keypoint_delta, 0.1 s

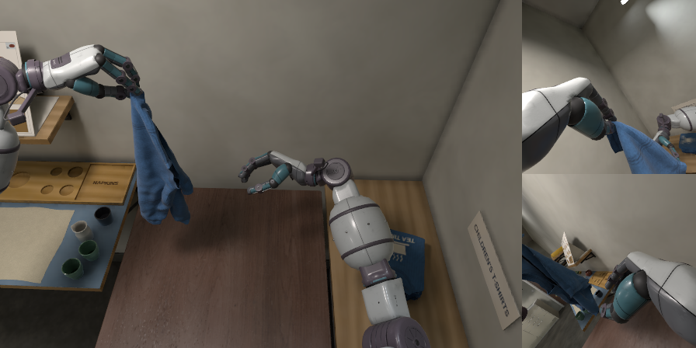R -52 877 737, -87 30 -38, -40 -1 92, 36, tips 21 30 153, 29 86 155, 6 86 154. L -291 525 710, 66 70 26, -66 71 -24, 0, tips 20 -47 154, 31 -62 155, 6 -61 154. Base. Camera 1218, -2 75 66, 100 2 0

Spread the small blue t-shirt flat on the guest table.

R500500500502500496498500504t500500501i500500500m500500500 L500500500t505465485i497523490m501510495
